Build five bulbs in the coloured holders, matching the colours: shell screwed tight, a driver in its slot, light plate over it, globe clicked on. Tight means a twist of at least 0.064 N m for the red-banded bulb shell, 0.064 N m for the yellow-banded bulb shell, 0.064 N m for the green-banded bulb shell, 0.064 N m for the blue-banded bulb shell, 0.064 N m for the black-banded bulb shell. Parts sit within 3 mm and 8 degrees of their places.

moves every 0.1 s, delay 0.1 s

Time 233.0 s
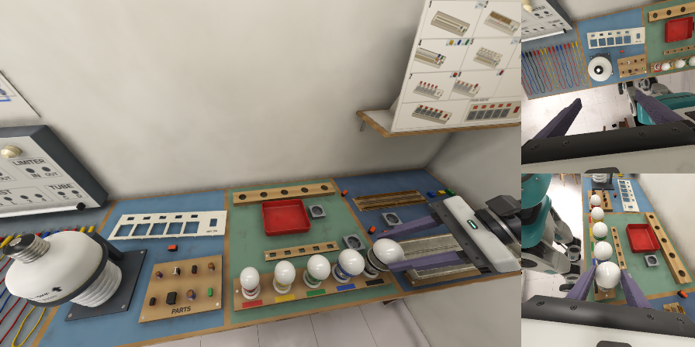C543 R572604294436576508512500599059e637530220 L407526269500600500600500510128e378490208 E494543

hold
R501506500
R502512500
R502513500
R501512500
R500509500
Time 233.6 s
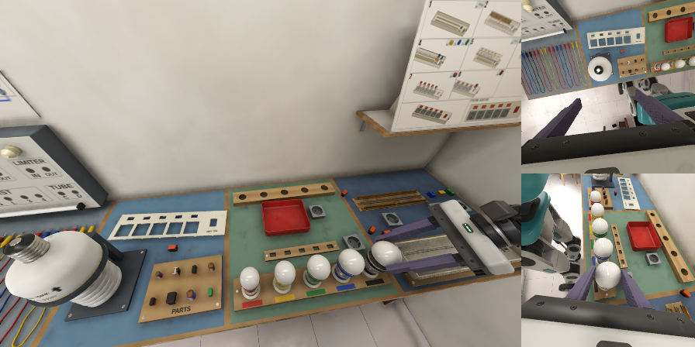C543 R573609294436576508512500599059e637530222 L407526269500600500600500510128e378490208 E494543

R500506500
R501507500
R501507500
R502507499
R502507499500500498500
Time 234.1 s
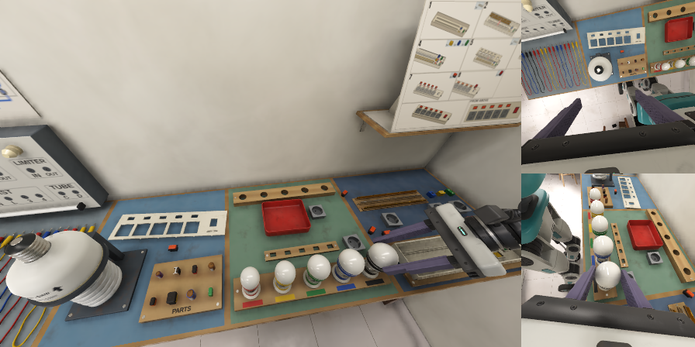C543 R573610295435576508512500599059e637530223 L407526269500600500600500510128e378490208 E494543

hold
hold
R502503499
R502499499
hold
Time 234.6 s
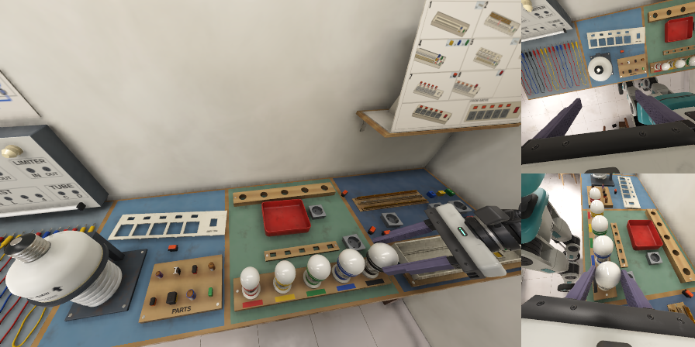C543 R573610294436576508512500599059e637530222 L407526269500600500600500510128e378490208 E494543

R502499499
hold
hold
R500494500
R500489499
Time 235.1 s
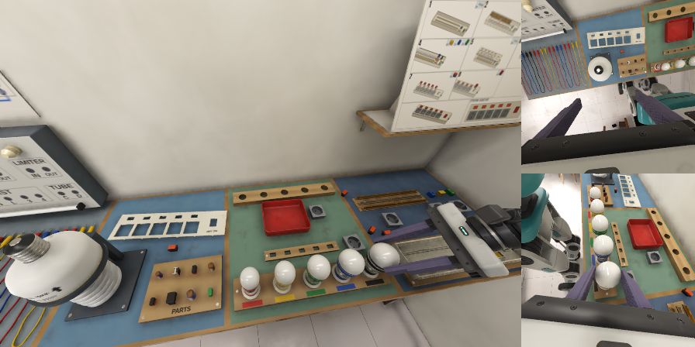C543 R573609294436577508512500599059e637530222 L407526269500600500600500510128e378490208 E494543

R500486500
R499487500
R499492500
hold
hold
